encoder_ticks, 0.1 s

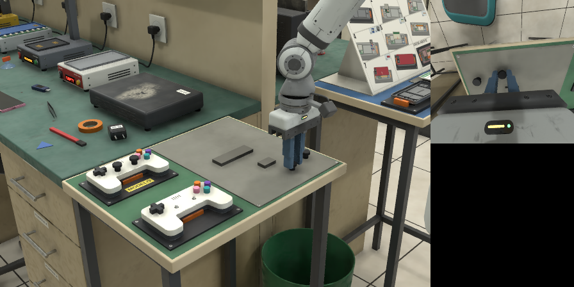R joints -43 30 116 0 34 31, 403 321 23, 0 0 -100, -20 98 0, 19. Torso joints 499. Camera -395 972 569, 78 -45 -44, -51 -86 -3
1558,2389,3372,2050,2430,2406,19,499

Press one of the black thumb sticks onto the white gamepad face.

1558,2389,3372,2050,2430,2406,10,499
